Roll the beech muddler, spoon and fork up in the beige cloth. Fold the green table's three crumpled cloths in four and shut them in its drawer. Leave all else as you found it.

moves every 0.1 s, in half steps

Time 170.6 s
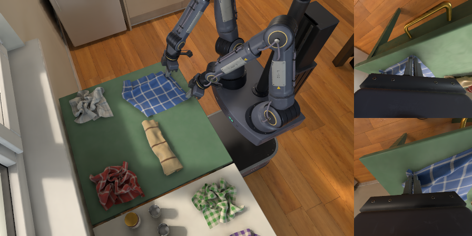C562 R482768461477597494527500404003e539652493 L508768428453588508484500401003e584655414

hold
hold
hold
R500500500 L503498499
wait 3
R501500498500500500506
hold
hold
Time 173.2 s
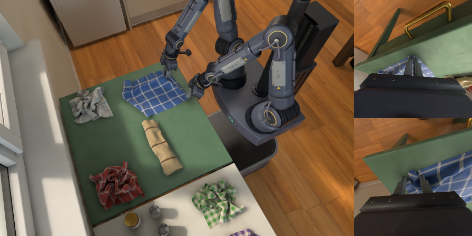C562 R481769464477597494527500404037e538652493 L508768428453588508484500401003e584655414

R500500506
R501500507502500501505
R500500506
R500500504500500500504
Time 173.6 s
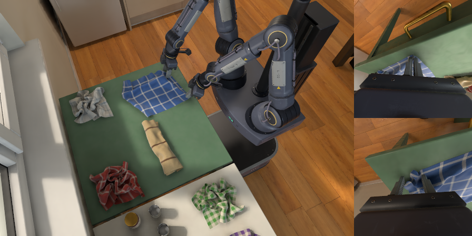C562 R481769466477597494527500404047e538652494 L508768428453588508484500401003e584655414

R500500504500500500500
R500500504500500500505
R500500504
R500500504
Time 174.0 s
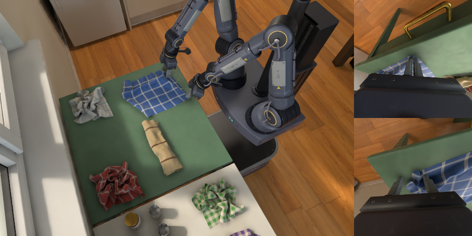C562 R480769467477597493527500404056e538652494 L508768428453588508484500401003e584655414

R500500506502500501500
hold
R501500503
hold
hold
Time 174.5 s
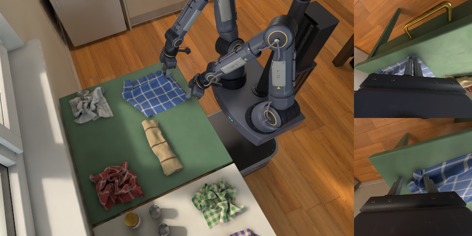C562 R480769468477597493527500404056e538653494 L508768428453588508484500401003e584655414

R502496501
R502492501
R502486501
R503478499
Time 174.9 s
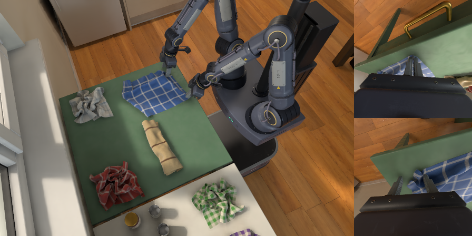C562 R480769468477597494527500404056e540652495 L508768428453588508484500401003e584655414

R504472502
R505468504
R506466507501498498500
R507466509501496498492
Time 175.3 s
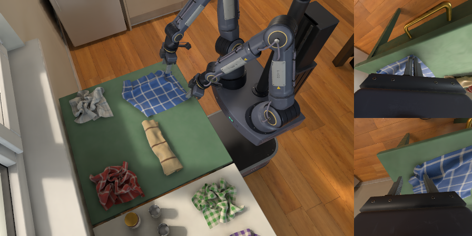C562 R480762469477597494527500404056e546652499 L508768428453588508484500401003e584655414

R507468514502490496500
R508470516502486494484
R510474517503486493500
R509482515502488494500
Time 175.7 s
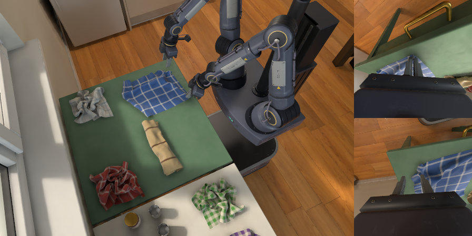C562 R482756473481598493535500406040e551652502 L508768428453588508484500401003e584655414

R506488511502490496500
R504492506502494496500
hold
R503498499
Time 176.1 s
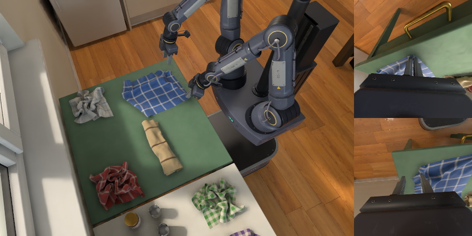C562 R482754474484599493540500408040e552652502 L508768428453588508484500401003e584655414

hold
hold
R502498494
R503500486
R506504474501500498500
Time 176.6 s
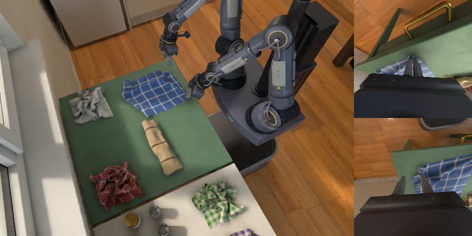C562 R483754473484599493540500408040e552652502 L508768428453588508484500401003e584655414

R506506464501500498494
R508510454501500498500
R510512448501500498500
R510514448501500498504
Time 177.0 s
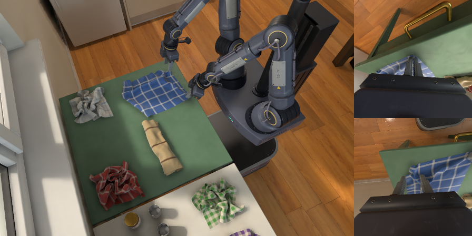C562 R484757464486599494540500408034e547652499 L508768428453588508484500401003e584655414

R509516456501500498500
R508518464
R507518473
R506520481
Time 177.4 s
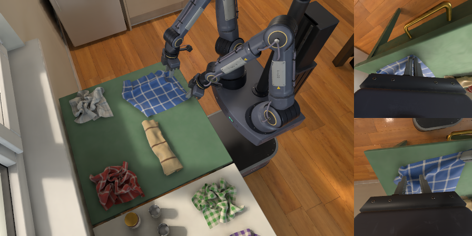C562 R486761457487599495540500408034e542652495 L508768428453588508484500401003e584655414

R506522490
R505524493
R504524495
R504522495
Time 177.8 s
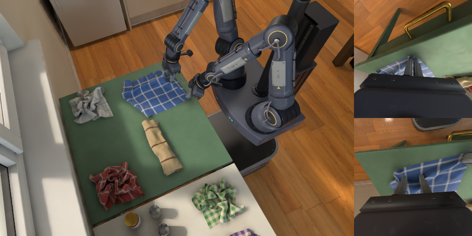C562 R486766455487599495540500408034e537652492 L508768428453588508484500401003e584655414

R503516497
R503512499
R502508501
hold
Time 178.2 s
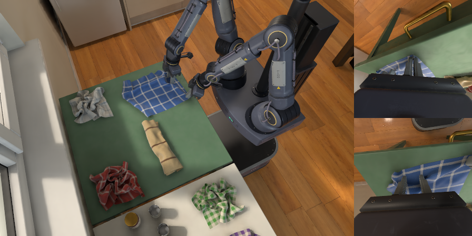C562 R486769455487599494540500408034e535653490 L508768428453588508484500401003e584655414

hold
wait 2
R501500498
R501502498
R503504499
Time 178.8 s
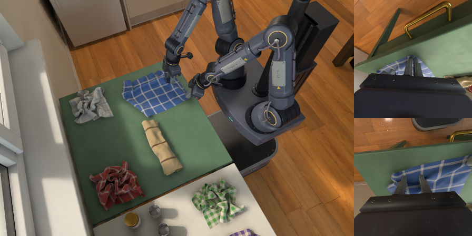C562 R486770455487599494540500408034e535653490 L508768428453588508484500401003e584655414

hold
R503504499
R503504499500500500495
hold
R503502499
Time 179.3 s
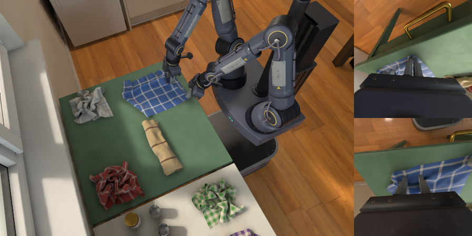C562 R486770455487599495540500408029e534653490 L508768428453588508484500401003e584655414

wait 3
R503502499500500500496
hold
hold
R503504499
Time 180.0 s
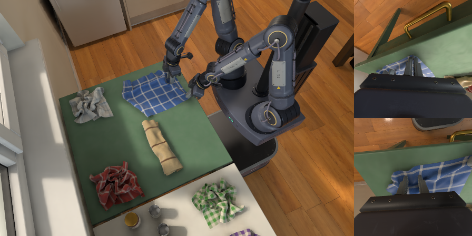C562 R486770455487599495540500408026e534653490 L508768428453588508484500401003e584655414

R503504499500500500495
R503502499
hold
hold
R503502499500500500495
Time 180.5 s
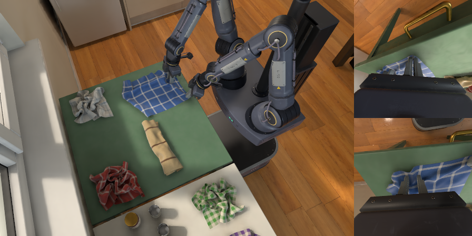C562 R486770455487599495540500408021e534653490 L508768428453588508484500401003e584655414

hold
hold
R503504499
R502504501500500500495
R502502501
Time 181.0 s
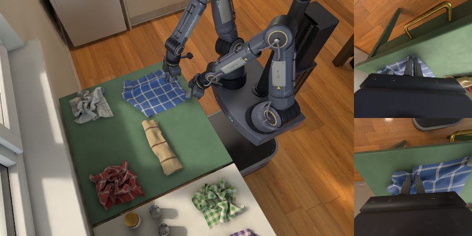C562 R486770455487599495540501408012e534653490 L508768428453588508484500401003e584655414

hold
hold
R503504499500500500497
hold
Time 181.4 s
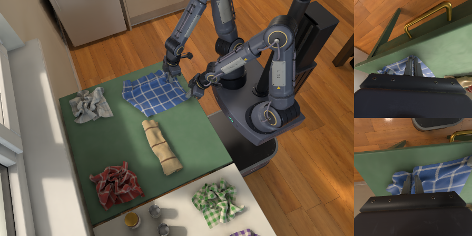C562 R486770455487599495540500408009e534653490 L508768428453588508484500401003e584655414

R503502499
hold
R503502499500500500497
hold
R502502501500500500504
hold
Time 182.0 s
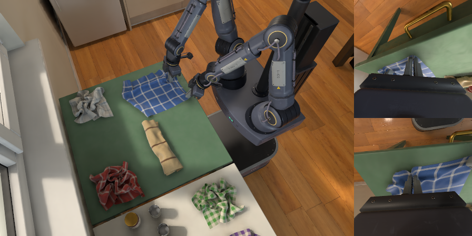C562 R486770454487599494540500408004e534653490 L508768428453588508484500401003e584655414

R502504501500500500495
hold
R502502501
hold
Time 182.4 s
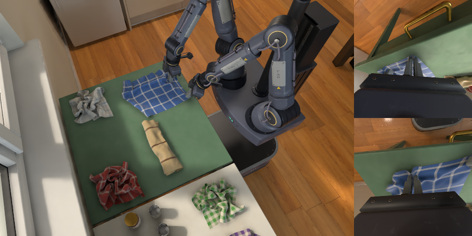C562 R486770454487599494540500408003e534653490 L508768428453588508484500401003e584655414

hold
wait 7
R501500503 L503498497
R503494503 L503494499
R504486506 L502490501
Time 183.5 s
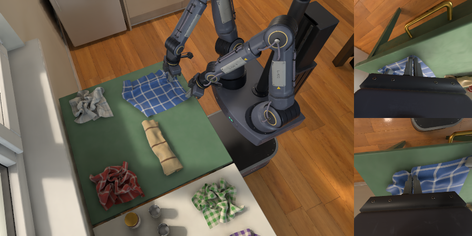C562 R487769455487599494540500408003e535653490 L508767428453588508484500401003e584655413

R506476507 L502484501
R505466509 L501478503
R504458510 L500474504
R503456510 L500474506
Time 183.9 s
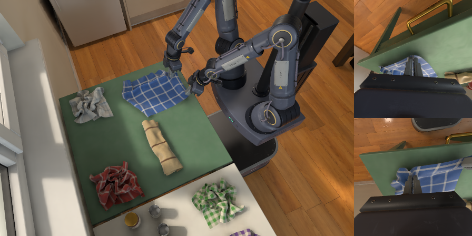C562 R488762456487599494540500408003e541652495 L507763430453588508484500401003e587654413

R501456509 L500474506
R498456510 L497470507
R498456510 L496470509
R495456511 L494470509
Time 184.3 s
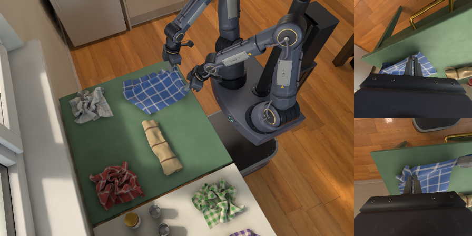C562 R487754458487599494540500408003e547652499 L506758431453588508484500401003e591654413

R494456510 L494470510
R494464510 L494474509
R494470509 L495480507
R496480505 L498486504
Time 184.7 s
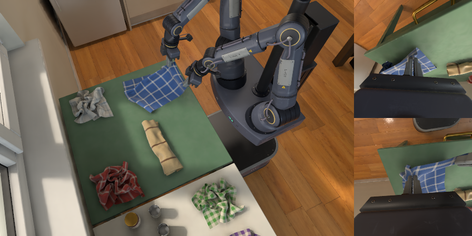C562 R485746460487599494540500408003e551653502 L504752434453588508484500401003e592653413

R497486503 L499492502
L501496498
hold
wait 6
R501500498 L503502497
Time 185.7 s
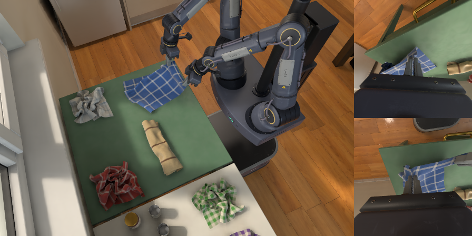C562 R485745461487599494540500408003e551653502 L504751434453588508484500401003e593653413

R503504499 L504504495
R503512497 L505510493
R505518493 L506514491
R506522490 L509518489
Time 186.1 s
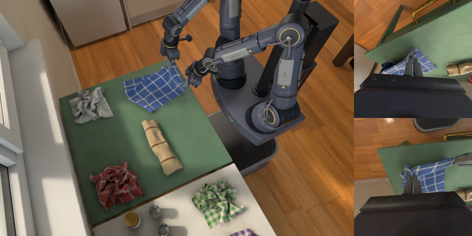C562 R485748460487599494540500408003e550652501 L505753433453588508484500401003e592654413

R510526487 L511520485
R509528484 L510520480
R510528480 L512518477
R511526479 L514518476
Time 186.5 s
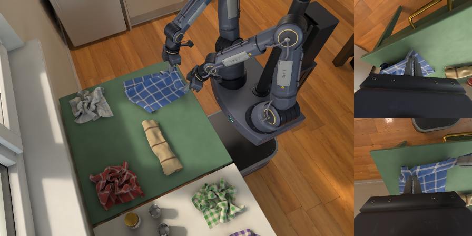C562 R487754457487599494540500408003e547652499 L506757430453588508484500401003e590653412

R514524476 L514516476
R515524474 L513516473
R515522474 L514514471
R513522473 L516514472
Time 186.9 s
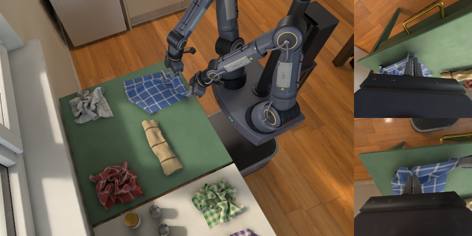C562 R490759451487599494540500408003e543652496 L509761425453588508484500401003e589653409

R513520473 L515514474
R513520473 L515514474
R514520471 L516514472
R511520472 L515512474
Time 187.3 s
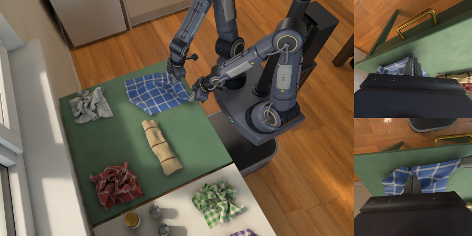C562 R492764446487599494540500408002e538652491 L512764419453588508484500401003e588652406

R512520475 L513512473
R511516479 L511510479
R509514484 L509508484
R506510490 L506506490
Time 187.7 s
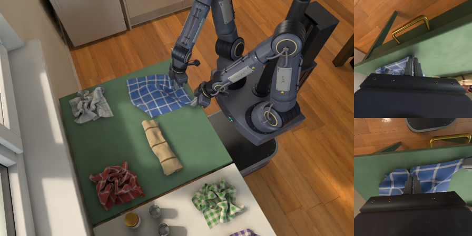C562 R494768441487599494540500408002e534652486 L514767415453588508484500401003e586651402

R504506495 L505504493
R503502497
hold
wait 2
R500500500
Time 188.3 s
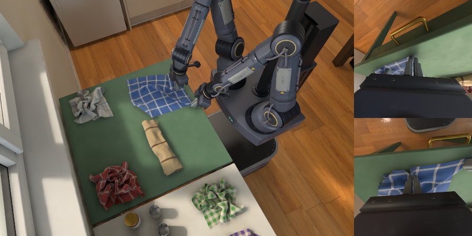C562 R495769440487599494540500408002e533652485 L514767414453588508484500401003e586651402

hold
hold
R503500499500500500514
R503500499500500500506
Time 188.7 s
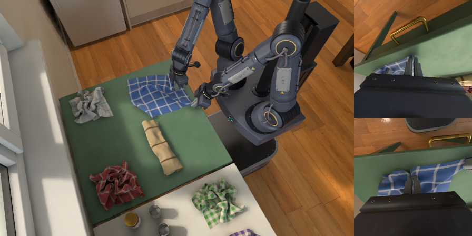C562 R495769440487599494540500408002e533652485 L514767414453588508484500401003e586651402

R502500501
hold
hold
R503498499
R503496499500500500505
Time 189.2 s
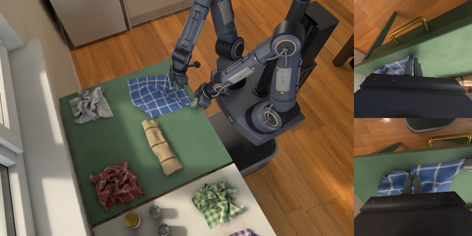C562 R495769440487599494540500408007e533652485 L514767414453588508484500401003e586651402

R502498501
R500500504500500500510
R500500506
R500500506500500500506
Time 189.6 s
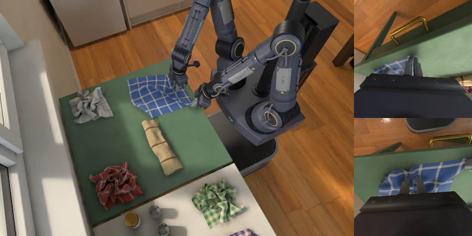C562 R494769441488599494540500408022e533652486 L514767414453588508484500401003e586651402

R500500504
R500502504502500501504
R498502504
R500502506500500500505
